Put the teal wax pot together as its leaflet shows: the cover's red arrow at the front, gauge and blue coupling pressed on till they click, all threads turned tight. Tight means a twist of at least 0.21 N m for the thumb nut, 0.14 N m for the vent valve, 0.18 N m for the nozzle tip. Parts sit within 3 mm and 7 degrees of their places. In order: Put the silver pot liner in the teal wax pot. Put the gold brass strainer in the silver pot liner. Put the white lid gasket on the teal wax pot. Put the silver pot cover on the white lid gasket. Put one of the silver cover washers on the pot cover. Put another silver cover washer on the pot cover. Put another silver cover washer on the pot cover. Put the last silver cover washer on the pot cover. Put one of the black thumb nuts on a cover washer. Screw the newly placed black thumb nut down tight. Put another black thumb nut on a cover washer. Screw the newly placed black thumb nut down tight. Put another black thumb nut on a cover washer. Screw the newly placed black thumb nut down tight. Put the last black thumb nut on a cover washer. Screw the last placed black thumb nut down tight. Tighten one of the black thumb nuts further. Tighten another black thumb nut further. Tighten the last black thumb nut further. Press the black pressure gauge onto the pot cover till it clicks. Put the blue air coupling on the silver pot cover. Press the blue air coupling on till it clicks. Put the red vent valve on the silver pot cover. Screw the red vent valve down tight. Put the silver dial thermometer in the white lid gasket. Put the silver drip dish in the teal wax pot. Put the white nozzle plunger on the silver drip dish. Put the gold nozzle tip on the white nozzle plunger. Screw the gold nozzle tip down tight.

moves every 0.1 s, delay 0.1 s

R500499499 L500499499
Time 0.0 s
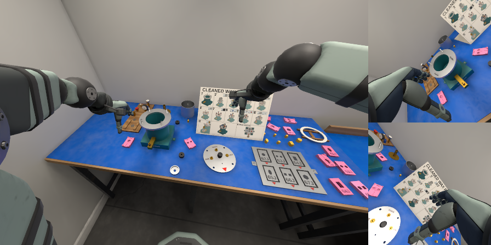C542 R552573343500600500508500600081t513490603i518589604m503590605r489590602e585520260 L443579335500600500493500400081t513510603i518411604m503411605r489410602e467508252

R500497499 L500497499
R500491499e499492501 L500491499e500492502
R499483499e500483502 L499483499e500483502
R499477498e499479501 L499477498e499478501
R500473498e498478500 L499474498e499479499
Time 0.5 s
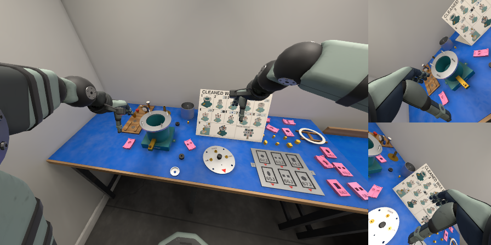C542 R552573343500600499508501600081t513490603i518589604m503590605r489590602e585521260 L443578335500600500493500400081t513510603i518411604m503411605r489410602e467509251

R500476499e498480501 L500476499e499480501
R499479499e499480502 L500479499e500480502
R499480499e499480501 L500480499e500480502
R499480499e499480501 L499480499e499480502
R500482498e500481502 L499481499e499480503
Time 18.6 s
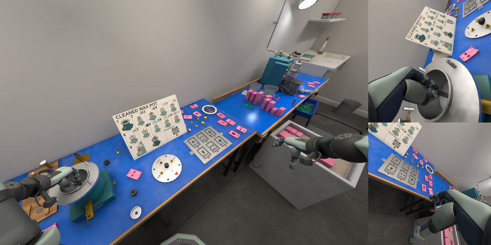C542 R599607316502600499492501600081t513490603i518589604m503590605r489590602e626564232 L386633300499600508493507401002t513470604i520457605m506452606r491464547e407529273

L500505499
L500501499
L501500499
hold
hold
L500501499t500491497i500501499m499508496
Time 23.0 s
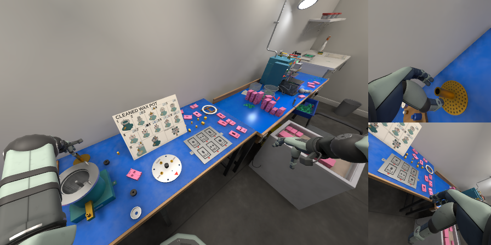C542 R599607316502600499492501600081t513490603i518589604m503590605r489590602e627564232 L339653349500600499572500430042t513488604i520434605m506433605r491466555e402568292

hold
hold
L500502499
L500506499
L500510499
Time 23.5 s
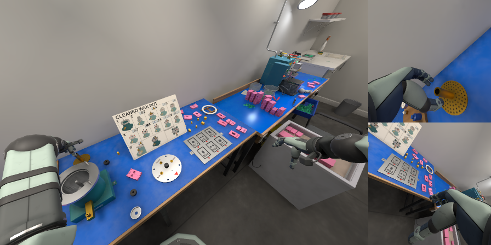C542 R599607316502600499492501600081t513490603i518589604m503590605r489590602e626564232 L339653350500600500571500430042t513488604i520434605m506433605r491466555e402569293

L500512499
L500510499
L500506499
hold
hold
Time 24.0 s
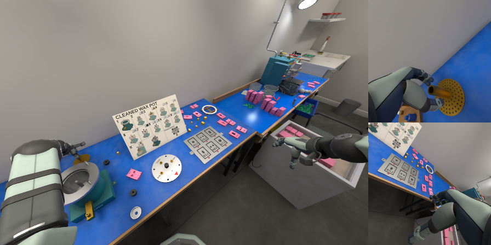C542 R599607316502600499492501600081t513490603i518589604m503590605r489590602e626564232 L339659350500600499571500430042t513488604i520434605m506433605r491466555e402573292

L500499499
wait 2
Lt500497500i500502500m500502500
Lt500494500i500505500m500505500
hold
Li500505500m500505500
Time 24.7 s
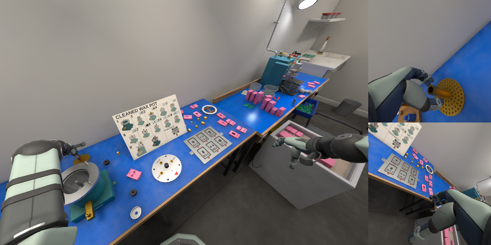C542 R599607316502600499492501600081t513490603i518589604m503590605r489590602e626564232 L339659350500600499571500430038t513486604i520435605m506435605r491466555e401574292

Lt500496500i500505500m500505500
Li500505500m500505500
Lt500497500i500505500m500505500
Lt500497500i500505500m500505500
Lt500496500i500505500m500505500
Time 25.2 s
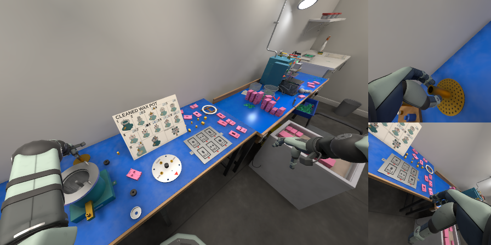C542 R599607316502600499492501600081t513490603i518589604m503590605r489590602e626564232 L339659350500600499571500430025t513481604i520443605m505443605r491466555e401574292

Li500505500m500505500
Lt500496500i500505500m499500500
Lt500496500i500505500m500499500
L501499498t499500500i500502500m500501500
Lt500495499i499503499m500504499
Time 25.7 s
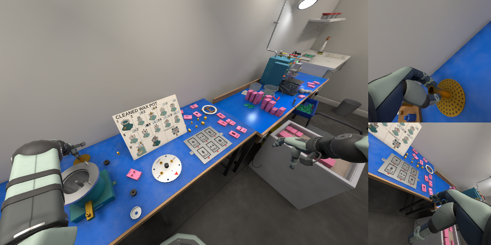C542 R599607316502600499492501600081t513490603i518589604m503590605r489590602e626564232 L339659350500600499571500430017t513477605i520449606m505446605r491466555e401574292

Lt501490497i499505498m500507498r500500498
Lt502486496i499507497m500507497
Lt501488497i499505498m500505498r500500498
Lt501490497m500505498r500500498
Lr500500498
L500495499r500500498
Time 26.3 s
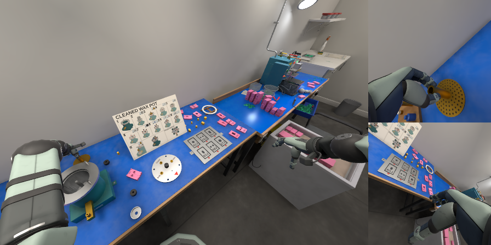C542 R599607316502600499492501600081t513490603i518589604m503590605r489590602e626564232 L339659349500600499571500430014t513476604i520450605m506448605r491466553e402574292

L500490499r500500498
L502481499
L504472497500501500500r500499498
L508464493500504500500t501489497i499506498m499506498r500499498
L513459487500507500500t501487497m499507498r500499498
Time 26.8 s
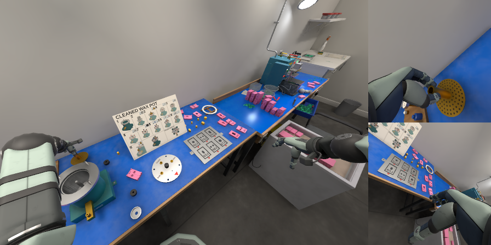C542 R599607316502600499492501600081t513490603i518589604m503590605r489590602e627564232 L340650349500600500570500429014t513476604i520450605m506448605r491465550e403566292

L519457481500510500500t501486496i499507498m499508497r500499498e515455495
L523459476499512500500r500499498e517456492
L525459474499513500500
L526459473500513500500
L525460473500513500500
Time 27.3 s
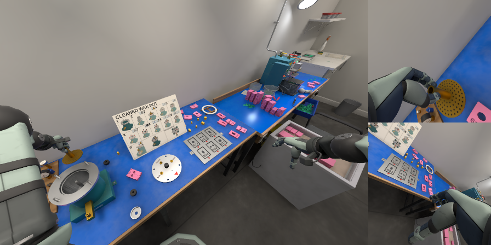C542 R599607316502600499492501600081t513490603i518589604m503590605r489590602e626564232 L351627337499600500555501416013t513475604i520451605m505448606r491464547e410541288

L525461473499514500500
L527463471499515499500
L529467469499516499500
L531474466499517500500
L533482465499518500500
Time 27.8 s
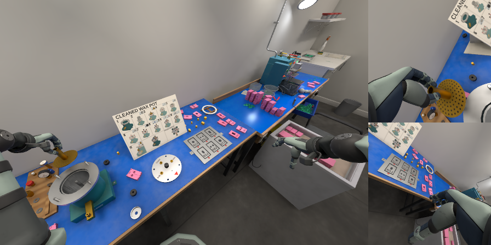C542 R599607316502600499492501600081t513490603i518589604m503590605r489590602e626564232 L366608321499600501530501405013t513475604i520451605m505448606r491464547e419522276

L534492464499518499500
L533502464499518499500
L528513468500516499500
L522520475500513499500
L514520484499509499500t500487496
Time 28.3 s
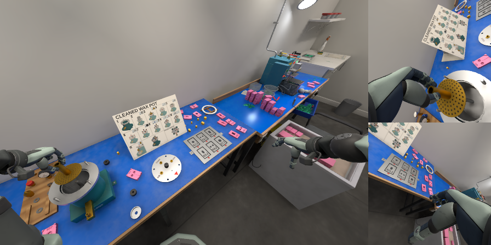C542 R598607316501600499492501600081t513490603i518589604m503590605r489590602e626564233 L382608304499600502500502400013t513475604i520451605m505448606r491464547e423514266

L506515492
L502508496
L501502498500501500500
hold
hold
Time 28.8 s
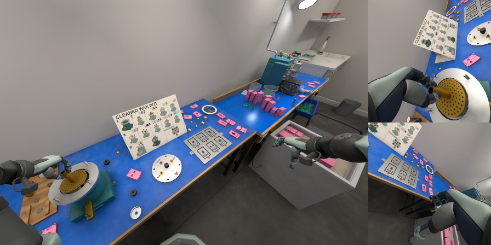C542 R599607316502600499492501600081t513490603i518589604m503590605r489590602e626563232 L386614301500600501494501400013t513475604i520451605m505448606r491464547e420516266

hold
hold
L499499499
L499499499
L499499499
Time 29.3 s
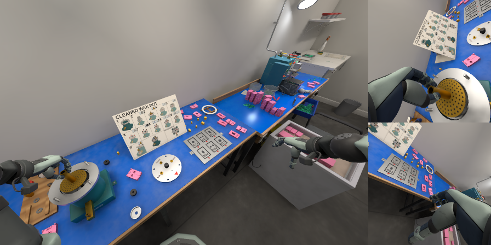C542 R599607316502600499492501600081t513490603i518589604m503590605r489590602e626564232 L385614301500600501494501400013t513475604i520451605m505448606r491464547e420516267

hold
hold
L500501499
L500504499501500500500t499487496
L500506499502500500500
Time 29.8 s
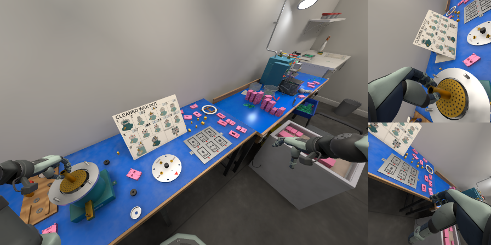C542 R598607316502600499492501600081t513490603i518589604m503590605r489590602e626564233 L385614301500600501494501400013t513475604i520451605m505448606r491464547e419516267

L501506499502500501500
L501506499502500501500
L500505499
L500505499
L500504499
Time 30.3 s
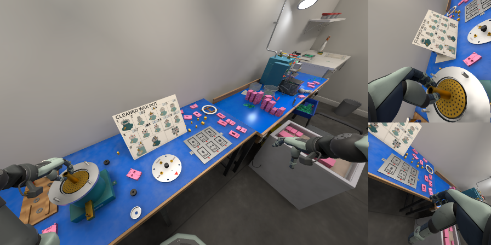C542 R599607316502600499492501600081t513490603i518589604m503590605r489590602e626564233 L385618301499600504494504400013t512475604i520452605m505448606r491464547e416518267

L500503499
L500502498
L500501498
hold
hold
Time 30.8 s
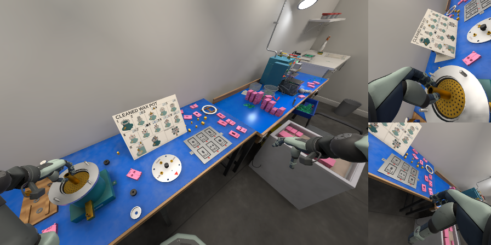C542 R599607316502600499492501600081t513490603i518589604m503590605r489590602e626564233 L385620301499600504494504400013t512475604i520452605m505448606r491464547e415519268

L500504499
L500510499
L499515499
L500519499
L500521499
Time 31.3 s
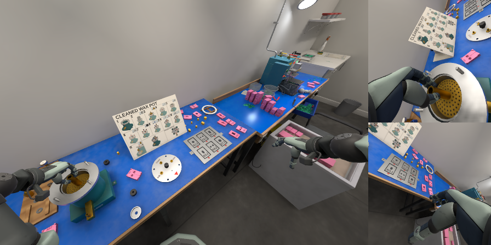C542 R598607316502600499492501600081t513490603i518589604m503590605r489590602e626564233 L385625301499600504494504400013t512475604i520452605m505448606r491464547e412522269

L500522499
L500522499
L500521499
L500517499
L500513499
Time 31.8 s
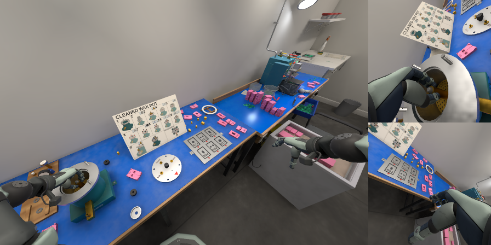C542 R599607316502600499492501600081t513490603i518589604m503590605r489590602e626564232 L385638301499600504494503400013t512475604i520452605m505448606r491464547e404530272

L500508499501500500500t501487496i499505498m500509496
L500504499
hold
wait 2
L500500499t500493498i499503499m500504498
Lt500499500i500499500m500500501
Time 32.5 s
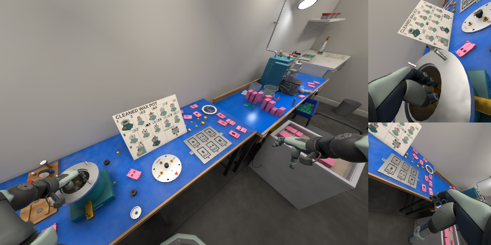C542 R599607316502600499492501600081t513490603i518589604m503590605r489590602e626564233 L385641301499600504494504400015t512476604i520451605m505447606r491464547e401534272

Lt500501500m500499500
Li500499500
Lt500501500i500499500m500499499
Lt500501500i500499500
Lt500505500i500495500m500495500
Lt500506500i500492500m500494500r500501504
Lt500504500m500495500r500502505
Lt500501500i500495500r500502506
Lt500498500r500501505
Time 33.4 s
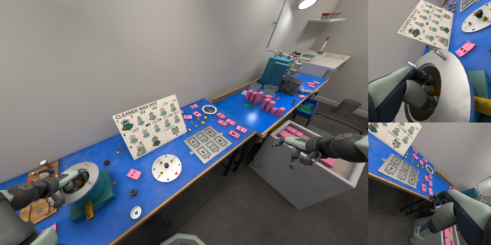C542 R599607316502600499492501600081t513490603i518589604m503590605r489590602e626563233 L385641301499600504494504400028t512482604i520442605m505441605r491465551e401534272

hold
Lr500500502
hold
hold
L500496499t500503500i500497500m500498500r500500501
L500490499
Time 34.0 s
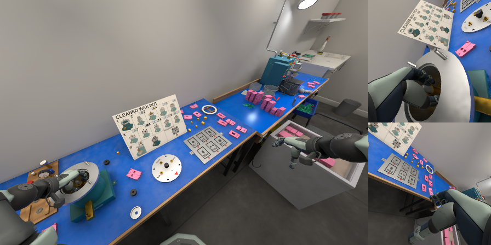C542 R599607316502600499492501600081t513490603i518589604m503590605r489590602e626563233 L385641301499600504494504400027t512480604i520441605m505440605r491466555e401534272

L500483499
L500478499
L500475498
L500474499
L502474504499501500500
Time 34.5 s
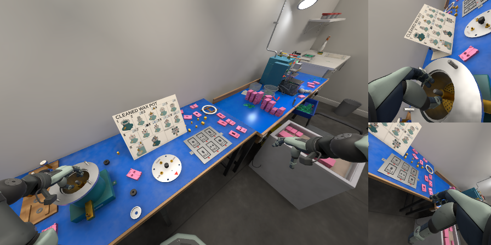C542 R598607316502600499492501600081t513490603i518589604m503590605r489590602e626563233 L385630301499600504494504400032t512483604i520438605m505439605r491466556e407527271

L506475510499502500500
L513478521500505500500
L519481530500507500500e526493511
L522483536499507500500
L525485539499508499500
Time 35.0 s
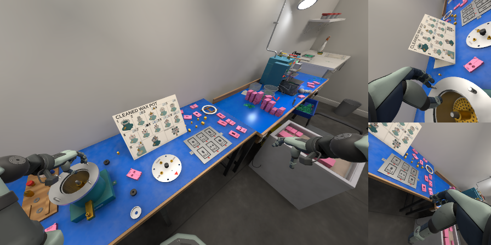C542 R599607317502600499492501600081t513490603i518589604m503590605r489590602e626563233 L392618312499600503486503401032t512483604i520438605m505439605r491466556e419519272

L525485540500509499500
L525486539500509500500
L525486539500509500500
L525486539500509500500
L523487538500508500500
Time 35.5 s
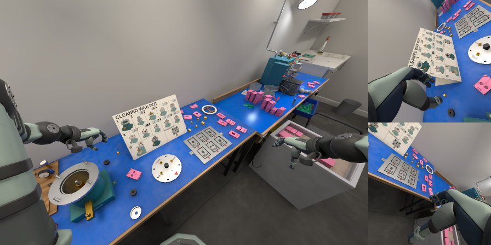C542 R598607316502600499492501600081t513490603i518589604m503590605r489590602e626564232 L406611334500600501469501405032t512483604i520438605m505439605r491466556e431519278

L521488535500507500500
L516491526500505499500
L510493516500504499500
L504496506
L501499500
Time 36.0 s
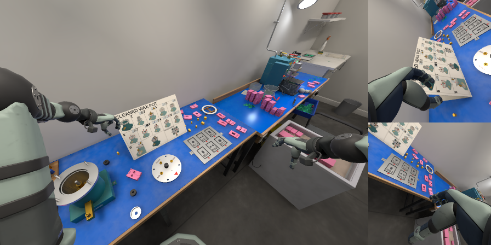C542 R598607316501600499492501600081t513490603i518589604m503590605r489590602e626564232 L415606349500600500458500409032t512483604i520438605m505439605r491466556e434522282

hold
hold
hold
B504496497
B511489493
B519481489
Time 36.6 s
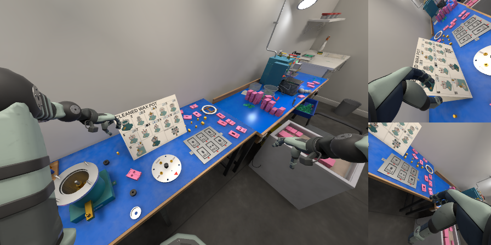C542 R599607316502600499492501600081t513490603i518589604m503590605r489590602e627564233 L415606349501600500459501409032t512483604i520438605m505439605r491466556e435522283

L504499502500500501500 B526474485
L505499502 B531467481
B536461477
B541457475
B543455474
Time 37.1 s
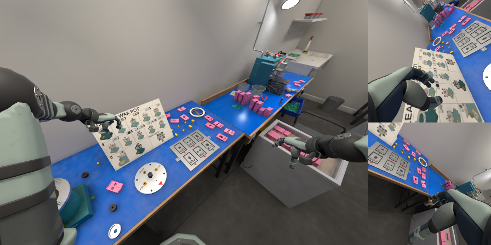C542 R599607317502600499492502600081t513490603i518589604m503590605r489590602e627563233 L415606350500600500458500409032t512483604i520438605m505439605r491466556e435522283

B544453472
B545453472
B544454473
B541457474
B538460476
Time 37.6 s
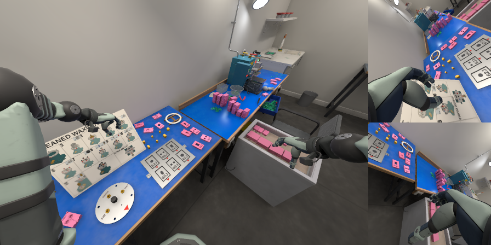C542 R598607316501600499492501600081t513490603i518589604m503590605r489590602e626564232 L415606349500600500459500409032t512483604i520438605m505439605r491466556e434522282

B533465480
B527472484
B521479487
B514486491
B506494496
